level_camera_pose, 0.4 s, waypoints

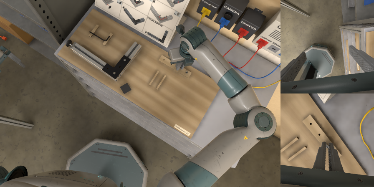R 189 976 364, 0 100 0, 98 0 21, 9. L -479 827 257, 0 100 0, 56 0 83, 128. Base. Camera 1867, 1 97 24, 100 -1 0
R547744341500600500598500521009 L380707314500600500556500583128 B500500500

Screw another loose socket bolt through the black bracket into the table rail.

R540733341500600500596500528000
